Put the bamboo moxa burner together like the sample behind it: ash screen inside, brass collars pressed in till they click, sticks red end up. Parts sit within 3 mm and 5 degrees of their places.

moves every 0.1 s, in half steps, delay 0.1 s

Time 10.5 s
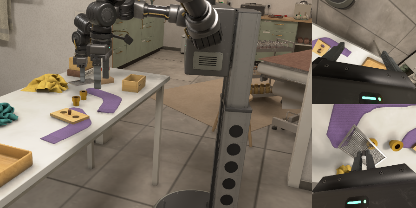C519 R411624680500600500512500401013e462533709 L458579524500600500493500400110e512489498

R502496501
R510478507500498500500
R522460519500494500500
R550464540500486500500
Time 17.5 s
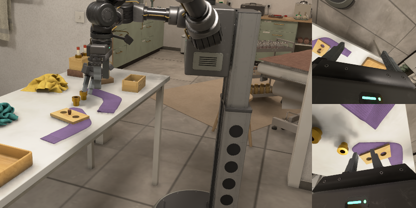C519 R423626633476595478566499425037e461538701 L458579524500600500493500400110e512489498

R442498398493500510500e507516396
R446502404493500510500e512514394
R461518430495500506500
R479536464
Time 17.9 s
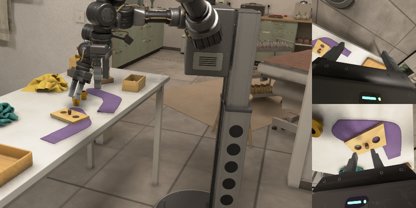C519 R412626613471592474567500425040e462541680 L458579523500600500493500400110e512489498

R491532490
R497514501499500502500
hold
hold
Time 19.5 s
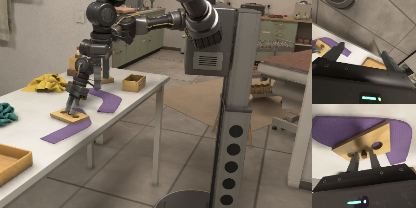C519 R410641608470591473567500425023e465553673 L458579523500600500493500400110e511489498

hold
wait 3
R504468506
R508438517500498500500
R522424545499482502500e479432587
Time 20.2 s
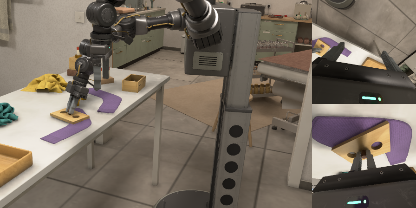C519 R410641608470592473567500425015e465552674 L458579523500600500493500400110e511489498

R543436571500462500500
R555458597500452500500
R560474606499448497500
R563486609499448497500e507470637
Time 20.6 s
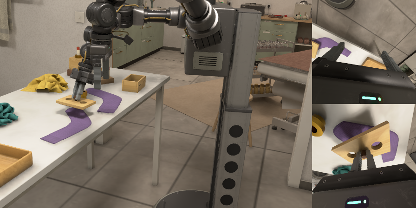C519 R415628618474591469577501437015e461540694 L458579523500600500493500400110e512489498

R563488609499448497500e516466625
R563488609500448500500
R563490609500448500500
R565486610500448500500
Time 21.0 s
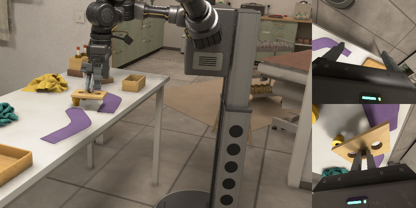C519 R427625639486591462594500466015e463535719 L458579523500600500493500400110e512489498

R564488612501448498500
R564488612501448498500e540468583
R562488611500450500500e543464576
R564488612500448500500
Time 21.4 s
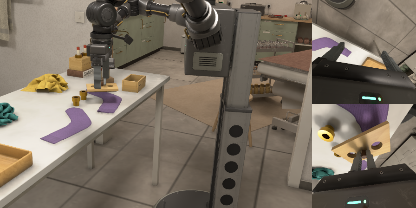C519 R440622664502591459600500505015e470530738 L458579524500600500493500400110e512489498

R564488612500448500500
R564488612501448498500e547486567
R563488613501448498500e548492565
R563488613501448498500e548498560
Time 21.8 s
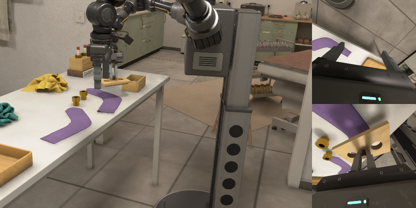C519 R452620686515591462592501539015e479524752 L458579523500600500493500400110e512489498

R561488615500448500500e549500557
R563490613500450500500e548504550
R563490613501450498500e547508547
R563490615501448498500
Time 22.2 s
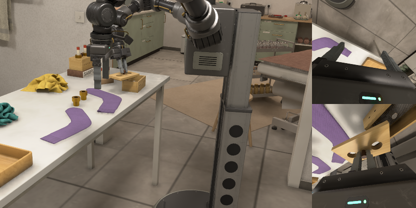C519 R462618705526591469577501564015e489525764 L458579524500600500493500400110e512489498

R557496608501450498500
R540518577500464500500
R523538543500480500500
R510534517
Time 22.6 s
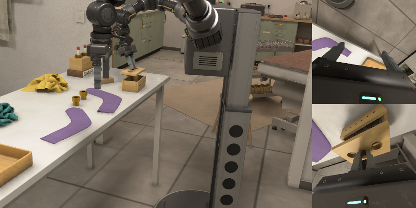C519 R474618728535591479550501587015e496524771 L458579524500600500493500400110e512489498

hold
R500500500502500501500
hold
hold
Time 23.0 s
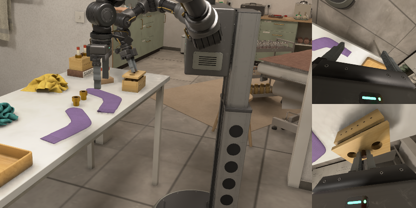C519 R475623730536591480547501588015e496527772 L458579524500600500493500400110e512489498

R500508500498498505500
R500516500496498509500
R502514501e515522515
R504508502e511520514
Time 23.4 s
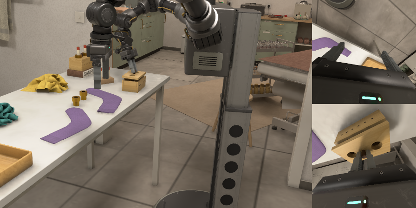C519 R475623730534592481546502589015e498528773 L458579523500600500493500400110e512489498

R502508501502500496500
R499512497504500491500
R497510497
hold
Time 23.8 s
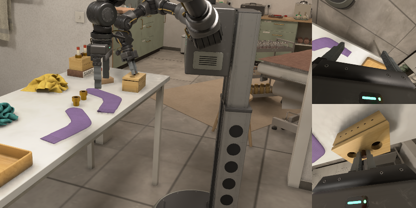C519 R476626730533592480546502589015e497531772 L459579524500600500493500400110e511489498

hold
hold
hold
hold
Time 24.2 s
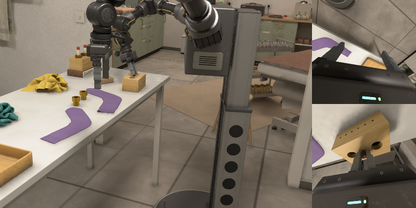C519 R475627730536592481546500589015e495531771 L458579524500600500493500400110e511489498

R500500500500500500517
hold
hold
hold
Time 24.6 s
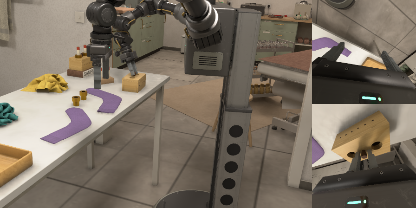C519 R475627730536591481546500589022e495531771 L458579523500600500493500400110e511489498

hold
hold
R498470499
R491446491500502500504
R463450466502514505500
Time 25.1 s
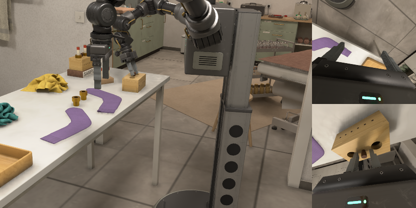C519 R475625730536591481546500589032e496530772 L458579524500600500493500400110e511489498

R434476438507528510506
R413498420510536513500
R406508417511536514505
R408512417511536514500e440506438
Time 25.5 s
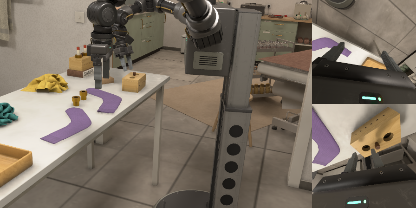C519 R465619720528594480559500581041e491528767 L459579523500600500493500400110e511489498

R411512419511536514504e440504432
R412510422512536512500
R410510421512536512505
R409512420515536511500
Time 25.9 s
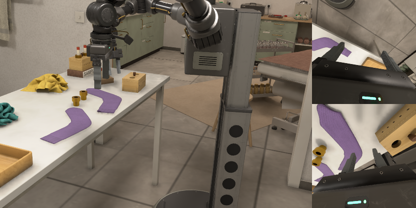C519 R449621706517597482575499566050e479529754 L458579523500600500493500400110e511489498

R410512421515536511504
R410512421516536509500
R412512422516536509505
R414512422516536507500
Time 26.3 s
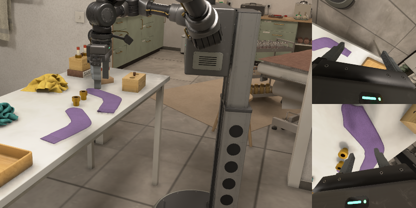C519 R431623690506599489589499546059e468532734 L458579523500600500493500400110e512489498

R420516429516534507500
R441528450511524505500
R468540475507512503500
R489532495
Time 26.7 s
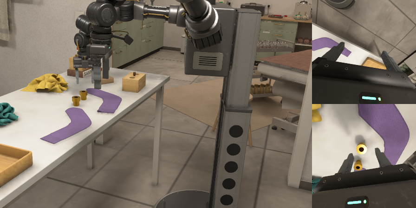C519 R414627674501600499597500522064e461536708 L458579523500600500493500400110e512489498

hold
hold
R500500500
R499500497500502500500
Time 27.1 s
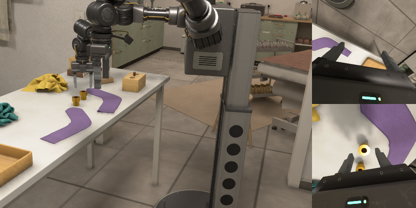C519 R413631673500600500598500521064e461539705 L458579524500600500493500400110e512489498

hold
hold
R501518503
R504538502
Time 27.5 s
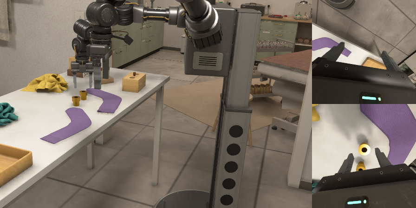C519 R413631673500600500598500520064e461540704 L458579523500600500493500400110e512489498

R502548501
R500540500
R500524500
hold
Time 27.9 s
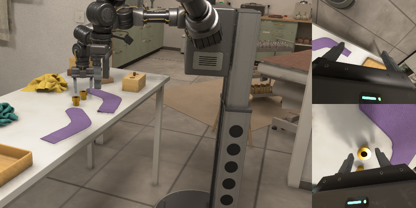C519 R413638673500600500598500520064e461545703 L458579523500600500493500400110e512489498

R500500500
R500500500500500500465
hold
hold
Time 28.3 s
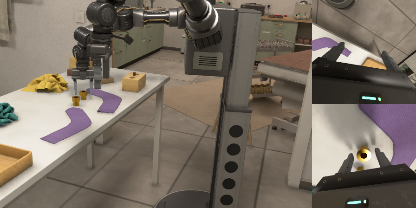C519 R413640673500600500598500520064e461546703 L458579523500600500493500400110e512489498

hold
hold
hold
hold
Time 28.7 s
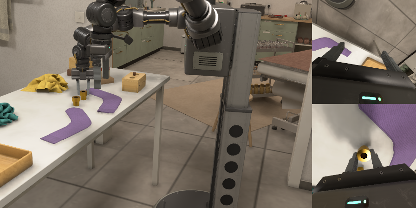C519 R413640673500600500598500520036e461546703 L458579523500600500493500400110e512489498

hold
R500468500500500500490e500470504
R501436503
R505404509
R517398516
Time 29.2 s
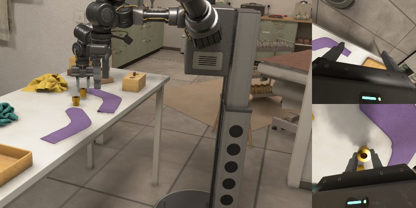C519 R413636673500600500598500520037e461541704 L458579523500600500493500400110e511489498

R533400534
R553418554e525424588
R569448570e534436605
R581472580e539458609
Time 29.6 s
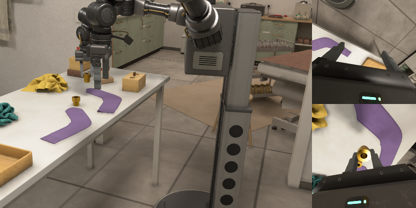C519 R419616679499600500598501520036e463527716 L458579523500600500493500400110e511489498

R585490584e544482614
R583496585e548490609
R583502585e554494605
R585502586e558498600
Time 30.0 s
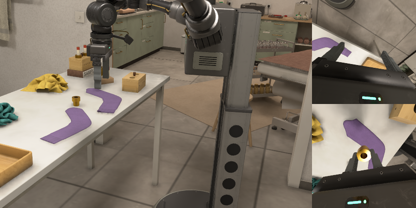C519 R434612695499600500598501520036e471521738 L458579523500600500493500400110e512489498

R585500586e564498596
R585500586e569502592
R583500585e575502588
R583500585e581504584
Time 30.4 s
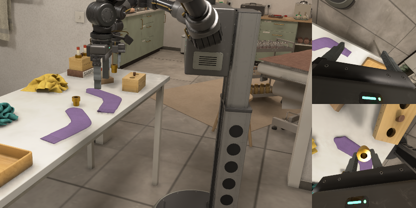C519 R450612712500600500598500520036e484521757 L458579523500600500493500400110e512489498

R582500582e588506583
R582500582e591510576
R582502582e594514568
R576510575e594522564
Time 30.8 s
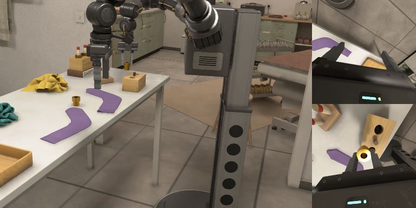C519 R466612728500600500598500520036e501522774 L458579523500600500493500400110e512489498

R553528552e563526541
R527540527
R508532508
R499514502
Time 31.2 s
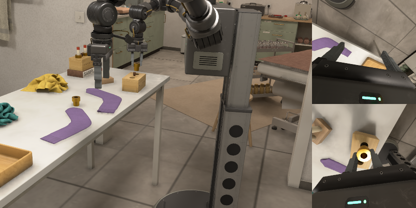C519 R477617740500600500598500520036e514527783 L459579524500600500493500400110e512489498

hold
hold
hold
hold
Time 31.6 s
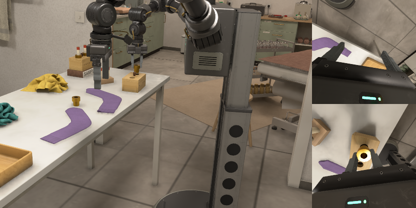C519 R477619740500600500598500520036e513528783 L458579523500600500493500400110e512489498

R499508497
R499516497
R501522498
R502520501
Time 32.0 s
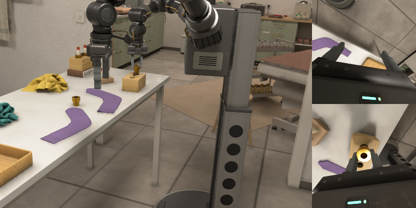C519 R477620740500600500598500520036e513529783 L458579523500600500493500400110e512489498

R502514501
hold
hold
hold
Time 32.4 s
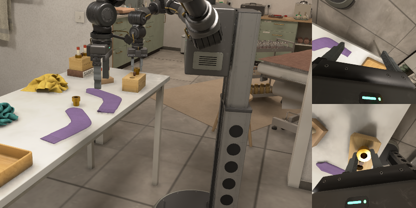C519 R477623740500600500598500520036e512530783 L458579524500600500493500400110e512489498

R500514500
R500528500
R500528500500498500500
R500514500499498502515
hold
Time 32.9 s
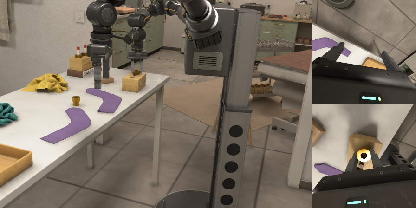C519 R477627740500600500598500520036e511532782 L458579524500600500493500400110e512489498

hold
hold
R500496500
R502480501
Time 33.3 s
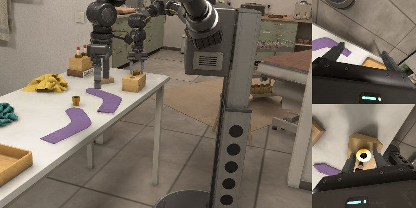C519 R477627740499600500598501521051e512533783 L458579523500600500493500400110e512489498

R501464503
R501468503
hold
hold
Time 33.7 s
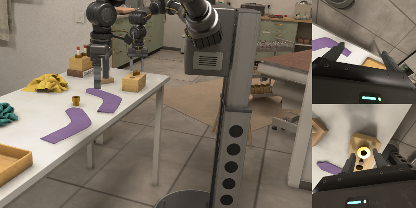C519 R477622740499600500598501521051e514530783 L458579523500600500493500400110e512489498

R498502499501500498466
hold
hold
hold
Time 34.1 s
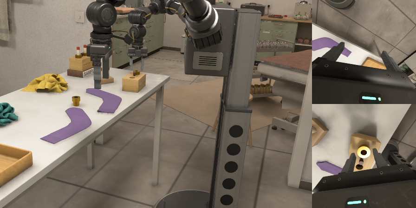C519 R477622740500600500598500521046e513530783 L458579524500600500493500400110e512489498

hold
hold
hold
R500508500
R502514501
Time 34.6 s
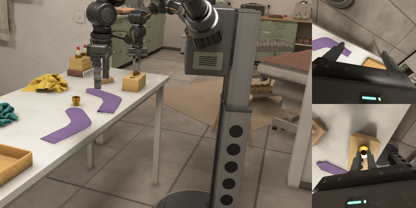C519 R477622740500600500598500521017e513530783 L458579524500600500493500400110e512489498

R502518501
R500516500
R500522500
R500526500
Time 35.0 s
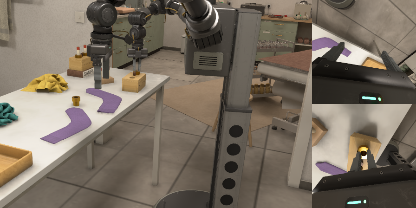C519 R478624740500600500598500521017e513531783 L459579523500600500493500400110e511489498

R500526500
hold
hold
R497494497e497488497
R490468487498502499505e492474492
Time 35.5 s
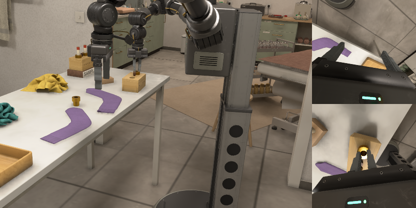C519 R478624740500600501598500521017e512532783 L459579523500600500493500400110e511489498

R464462458496504500500e460468471
R442474424494506499510
R427492402494508499500
R422502400494508499505
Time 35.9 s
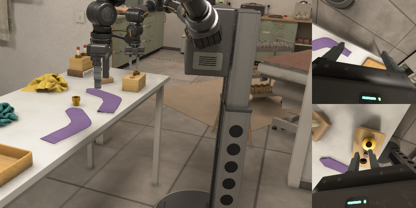C519 R472619732500600498598500518027e505527778 L459579524500600500493500400110e512489498

R422508400494508499500
R423508402494508499506
R426506401492508499500e424504420
R424506401491508500505e431506419
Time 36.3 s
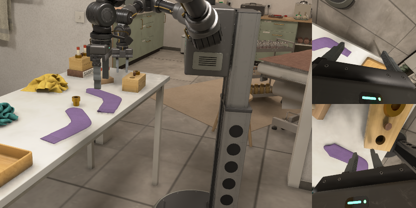C519 R458620715501600495599500513038e487527763 L458579523500600500493500400110e512489498

R424508401493508501500e436510417
R423508402493508501505e441516415
R423508402493508501500e447512408
R423506402493510501505e451514404
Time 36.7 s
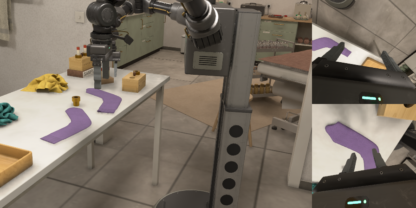C519 R444621695501599490600500508048e474529746 L458579523500600500493500400110e511489498

R423506402493510501500
R424504401493508501505
R424508401493508501500
R423508402493508501505
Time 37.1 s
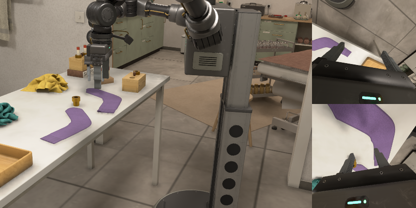C519 R427623673501599484600499501058e465532727 L458579523500600500493500400110e512489498

R422508404495508502500
R427510408495508502500
R449526433
R472540464497504503500
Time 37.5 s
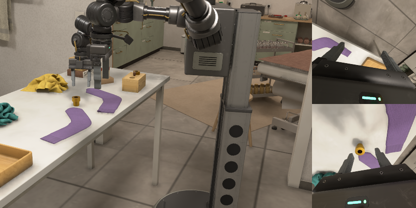C519 R412624654500598480600499496063e461537702 L458579524500600500493500400110e512489498

R489534491
R496514500
hold
hold
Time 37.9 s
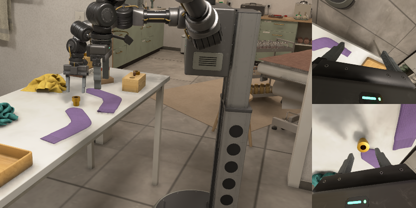C519 R408630649499598479600500494063e461543694 L458579523500600500493500400110e512489498

R500500500
R499510502
R500530504
R501544503
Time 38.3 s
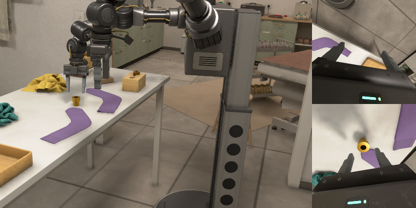C519 R408630649498598479600500494063e461543694 L458579523500600500493500400110e512489498

R502546501
R500534500
hold
R500504500
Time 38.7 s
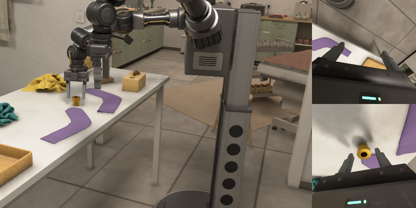C519 R409639649499598479600500494063e461549692 L458579523500600500493500400110e512489498

hold
R500500500500500500466
R500500500
hold
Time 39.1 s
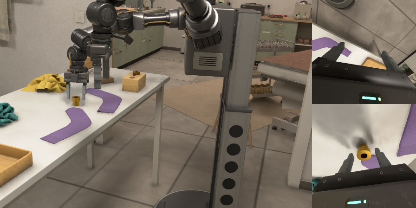C519 R409639649498598479600500494063e461549692 L458579523500600500493500400110e512489498

hold
hold
hold
hold
hold
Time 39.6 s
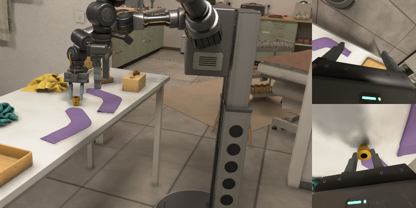C519 R409639649499598479600500494039e461549692 L458579523500600500493500400110e512489498

R509474510
R521450522e498452558
R542446549
R565462570
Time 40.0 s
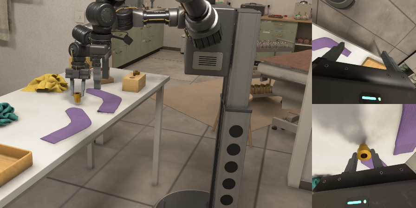C519 R411633652498598479600501494039e461545698 L458579523500600500493500400110e511489498

R577472587
R577470587
R580472586e536472621
R581474584
